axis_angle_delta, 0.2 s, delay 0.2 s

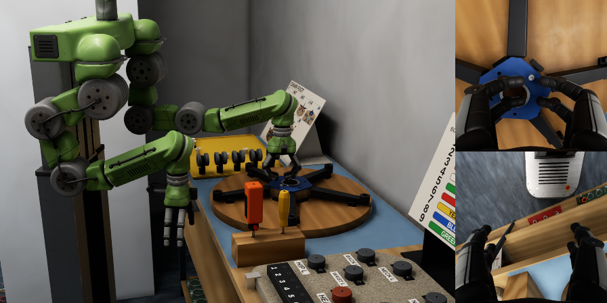R 267 -181 58, 0 0 -100, 0 100 0, 126, tips 18 -74 147, 18 74 147, -18 74 147, -18 -74 147. L 531 168 96, 1 -9 -100, -99 -12 0, 18, tips 19 18 131, 18 -16 131, -18 -16 131, -18 16 131. Base. Camera 629 -1594 782, -15 94 -32, 99 15 -1

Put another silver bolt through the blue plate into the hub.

right position: 0.0 0.0 0.0
left position: 0.4 4.0 1.0; rotation: -0.08 0.05 1.00 7.7; gripper: 1.8; thumb: 0.0 0.0 -0.1; index: 0.0 0.0 0.0; middle: 0.0 -0.1 0.0; ring: 0.0 0.0 0.0
base: 0.0 0.0 0.0
